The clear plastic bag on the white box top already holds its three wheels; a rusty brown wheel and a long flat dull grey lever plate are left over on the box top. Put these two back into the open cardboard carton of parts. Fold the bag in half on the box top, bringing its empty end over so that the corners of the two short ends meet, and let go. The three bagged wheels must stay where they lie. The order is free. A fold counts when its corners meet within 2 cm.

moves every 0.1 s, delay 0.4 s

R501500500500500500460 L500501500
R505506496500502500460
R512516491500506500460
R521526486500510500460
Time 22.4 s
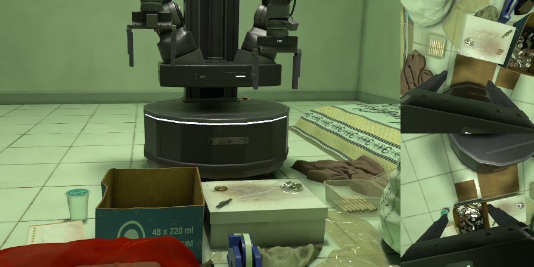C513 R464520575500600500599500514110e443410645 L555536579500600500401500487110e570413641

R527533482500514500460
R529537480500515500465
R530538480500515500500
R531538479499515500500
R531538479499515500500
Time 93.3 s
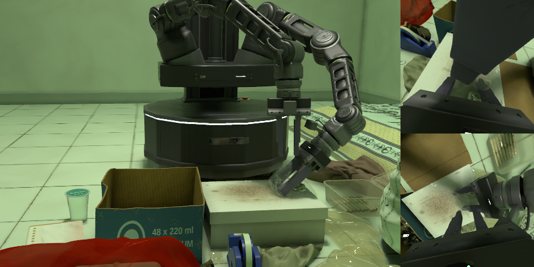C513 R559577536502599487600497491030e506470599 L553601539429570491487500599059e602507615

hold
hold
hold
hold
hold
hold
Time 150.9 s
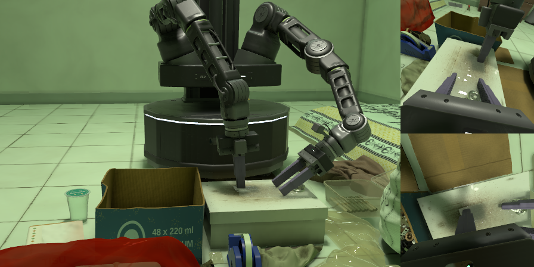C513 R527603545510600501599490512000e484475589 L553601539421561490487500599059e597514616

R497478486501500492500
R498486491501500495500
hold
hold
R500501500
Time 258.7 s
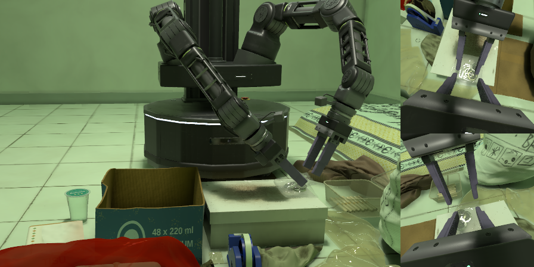C513 R569596541570571509513500401048e482499591 L576589543458591495487500599058e610479615

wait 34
L500501500500500500539
hold
hold
hold
hold
hold
hold
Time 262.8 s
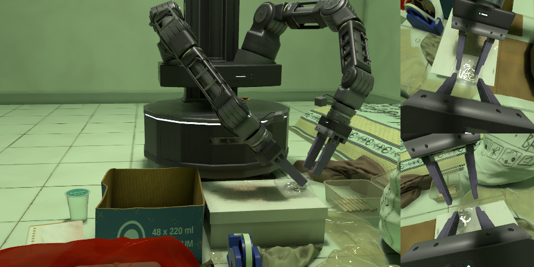C513 R569596541570571509513500401048e482499591 L576590543458591495487500599062e610480615

hold
L499503500
L497511500
L495518499
L493520499
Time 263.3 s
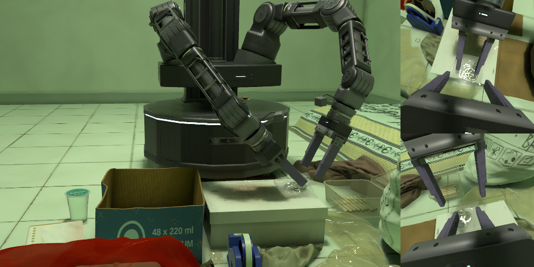C513 R569596541570571509513500401048e482499591 L576590543458591495487500599097e610480615

L494519499
L496515500
R499497500499500502500 L498511500
R495491500499500506500 L499510499
R491489500499500510504 L498509500
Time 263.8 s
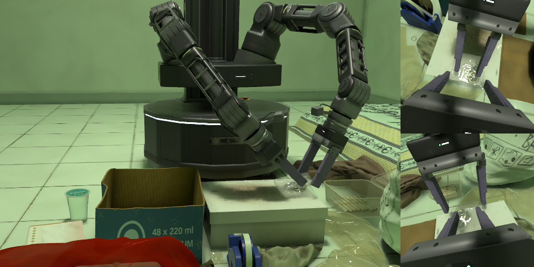C513 R569596541570571509513500401048e482499591 L574597542458591495488499599097e608485614

R487492499499500515500
R484497499498500518500
R482500498498500519500
R480503498498500518500
R479506497498500516500
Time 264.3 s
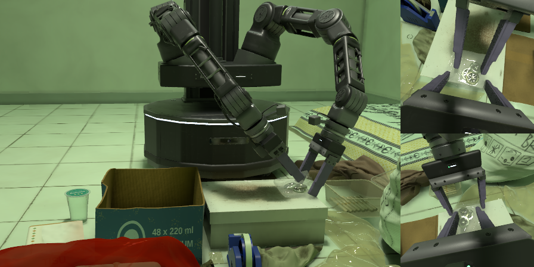C513 R567592541562578508512500401048e482491590 L573602542458591495488500599097e606490613

R482507498499500513500
R491504499
hold
R500501500500500501500
hold
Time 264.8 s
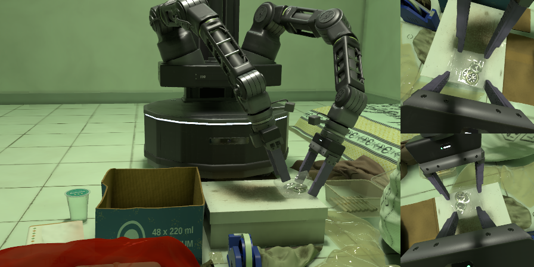C513 R556593539534594504512500401052e493480592 L573602542458591495488500599097e606490613

R500500500
hold
hold
hold
hold
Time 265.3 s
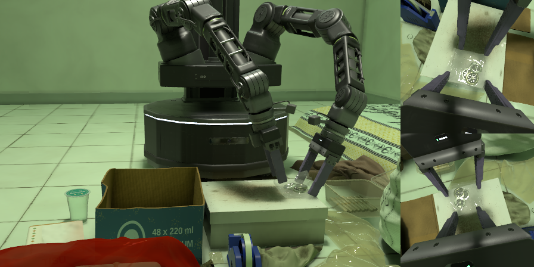C513 R555594539531595504512500401052e495480593 L573602542458591495487500599097e606490613

hold
hold
hold
hold
hold
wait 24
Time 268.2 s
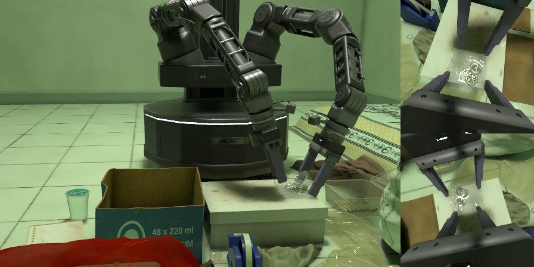C513 R555594539531595504512500401052e495480593 L573602542458591495488500599097e606490613

hold
hold
hold
hold
hold
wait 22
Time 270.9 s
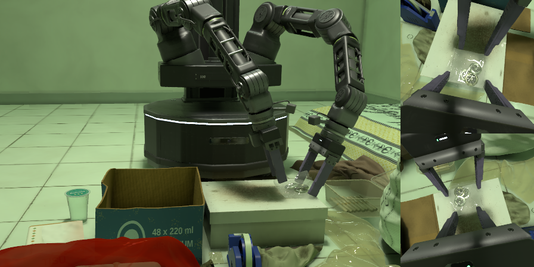C513 R555594539531595504512500401052e495480593 L573602542458591495488500599097e606490613

hold
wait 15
R501505498500500496500
R502509496500500493500
R501511496501500493500
R501509497501500495500
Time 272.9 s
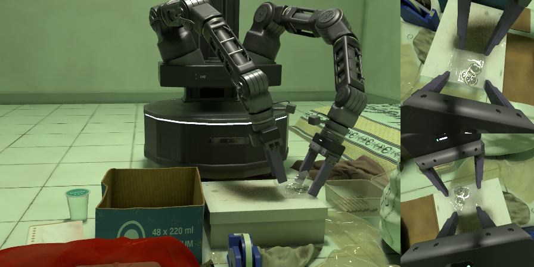C513 R555594539531595504512500401052e495480593 L573602542458591495488500599097e606490613

R502508498500500497500
R503507499
R502507500
R502506501
R501504500
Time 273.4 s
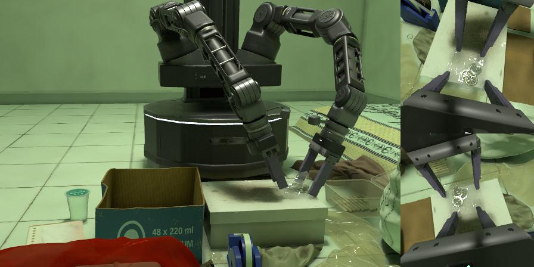C513 R555598538539592505512500401052e491486591 L573602542458591495487500599097e606490613

hold
hold
hold
hold
hold
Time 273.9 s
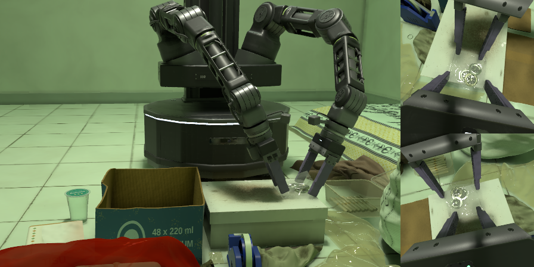C513 R556600537540591505512500401052e491489592 L573602542458591494487500599097e606490613

hold
hold
hold
hold
hold
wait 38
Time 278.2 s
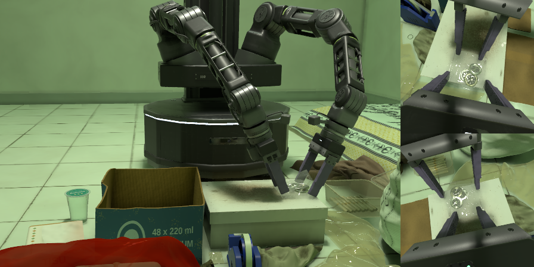C513 R556601537540591505512500401052e492489592 L573602542458591494488501599097e606490613

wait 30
R501501500500500499500
R502502500501500494500
R502503500502500490500
R501504500501500491500
R501505500500500494500
R500503499500500497500
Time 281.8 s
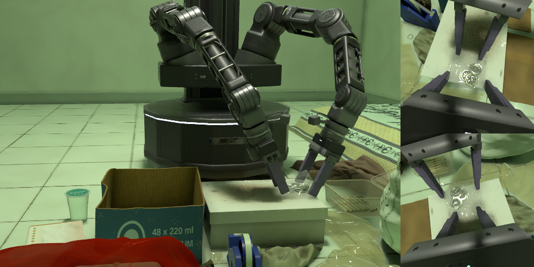C513 R556601538542591505512500401052e491490592 L573602542458591494488501599097e606490613

R500503500
hold
hold
hold
hold
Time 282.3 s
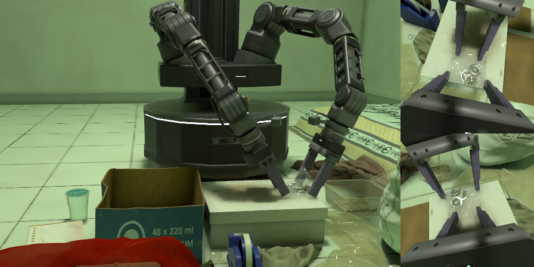C513 R557602537553585506512500401052e485494591 L573602542458591494487501599097e606490613

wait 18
R500502501
L499501501
R498501502 L497501503
R496501504 L495501504
R496501503 L496501503
hold
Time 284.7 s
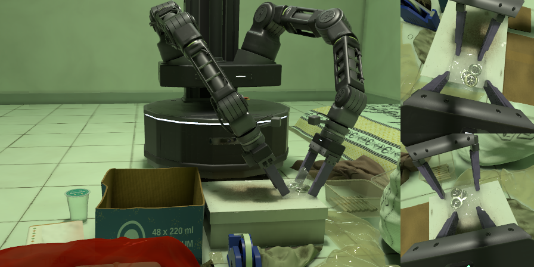C513 R557602537553585506512500401052e485494591 L573602542458591494487501599097e606490613

hold
hold
hold
hold
hold
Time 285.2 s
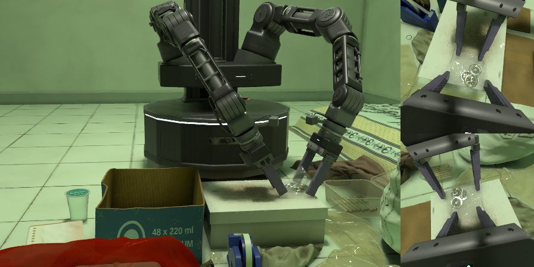C513 R555602538553585506512500401052e483492590 L571602543458591494487500599097e606489613

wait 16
R498501502 L498501502
R495501503 L495501504
R494501503 L494501504
R495501503 L494501503
R497501503 L496499502
L500496501500500500505
L506491500
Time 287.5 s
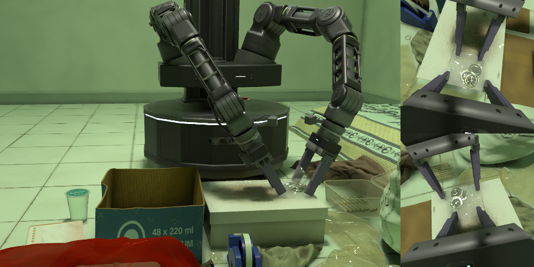C513 R554602539553585506512500401052e482491589 L570602544458591495487500599097e606488613

L511487500
L513484500
L512481500
L509478500
L506476500
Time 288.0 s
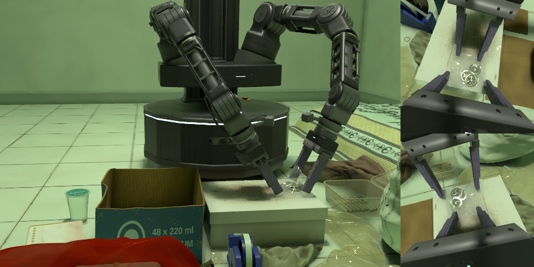C513 R553602540553585506512500401052e481490589 L570600545458591494487500599097e607485613

L505477500
L504481500
L502489500
hold
hold
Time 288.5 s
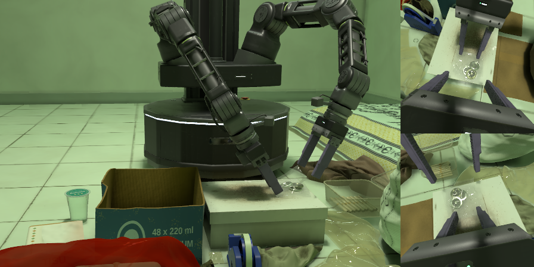C513 R553602540553585506512500401052e481490589 L575589545458591494487500599102e611477616

hold
hold
hold
hold
hold
hold
